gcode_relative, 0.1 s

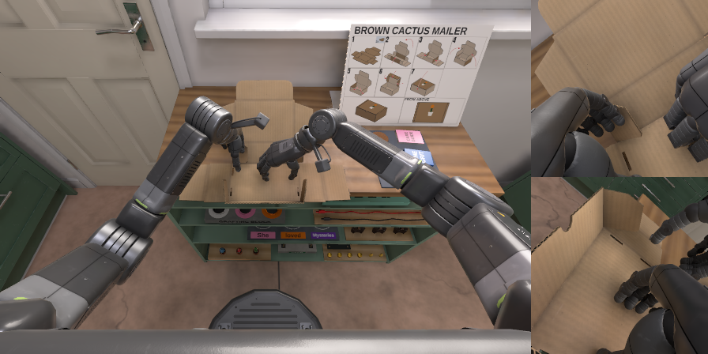R 471 -40 807, 0 0 -100, 1 100 0, 56, tips 16 12 124, 22 83 125, 4 83 125, -12 85 122, -27 84 111. L 501 75 857, -18 -10 -98, -98 0 18, 60, tips 15 -9 125, 21 -83 125, 4 -84 125, -13 -85 122, -28 -87 109. Base. Head 0 55. Camera 71 0 1401, 56 0 -83, 0 -100 0

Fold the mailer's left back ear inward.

T1 G91 G1 X0.0 Y0.0 Z0.0 A0.0 B0.0 C0.0 S58.0
T2 G91 G1 X5.5 Y-5.6 Z-7.4 A2.5 B-1.9 C-0.5 S59.9
